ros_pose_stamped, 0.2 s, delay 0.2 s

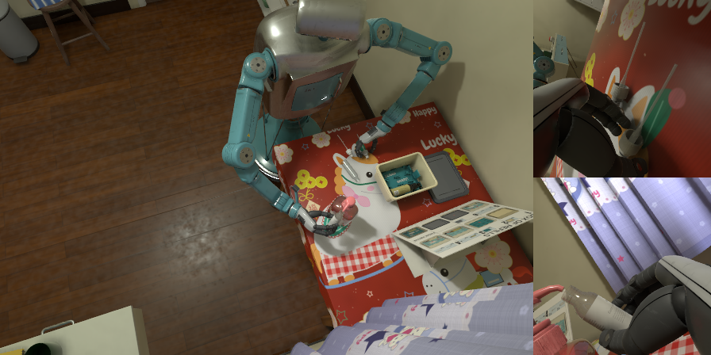R 646 -148 825, 37 93 -5, 88 -34 32, 25, tips 15 25 125, 22 65 126, 3 66 126. L 389 180 687, 42 -6 -91, 12 99 -1, 41, tips 15 -19 124, 21 -74 125, 5 -75 125. Base. Camera 834 -537 2061, -34 17 -93, 39 92 3
right_pose: {position: {x: 0.6457, y: -0.1479, z: 0.8247}, orientation: {x: -0.528, y: -0.496, z: -0.627, w: 0.289}}
right_gripper: {position: 0.0251}
right_thumb: {thumb_x: 0.0152, thumb_y: 0.0250, thumb_z: 0.1246}
right_index: {index_x: 0.0217, index_y: 0.0648, index_z: 0.1259}
right_middle: {middle_x: 0.0033, middle_y: 0.0655, middle_z: 0.1255}
left_pose: {position: {x: 0.3885, y: 0.1801, z: 0.6871}, orientation: {x: 0.056, y: 0.975, z: -0.016, w: 0.216}}
left_gripper: {position: 0.0407}
left_thumb: {thumb_x: 0.0151, thumb_y: -0.0187, thumb_z: 0.1240}
left_index: {index_x: 0.0208, index_y: -0.0741, index_z: 0.1254}
left_middle: {middle_x: 0.0046, middle_y: -0.0746, middle_z: 0.1254}
base: {forward: 0.0000, left: 0.0000, turn_left: 0.000}

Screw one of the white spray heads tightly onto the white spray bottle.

right_pose: {position: {x: 0.6458, y: -0.1479, z: 0.8247}, orientation: {x: -0.528, y: -0.496, z: -0.627, w: 0.289}}
right_gripper: {position: 0.0100}
right_thumb: {thumb_x: 0.0177, thumb_y: 0.0451, thumb_z: 0.1194}
right_index: {index_x: 0.0205, index_y: 0.0515, index_z: 0.1215}
right_middle: {middle_x: 0.0040, middle_y: 0.0602, middle_z: 0.1233}
left_pose: {position: {x: 0.3889, y: 0.1809, z: 0.6858}, orientation: {x: 0.056, y: 0.975, z: -0.014, w: 0.216}}
left_gripper: {position: 0.0415}
left_thumb: {thumb_x: 0.0152, thumb_y: -0.0187, thumb_z: 0.1239}
left_index: {index_x: 0.0210, index_y: -0.0755, index_z: 0.1258}
base: {forward: -0.0001, left: -0.0001, turn_left: 0.000}
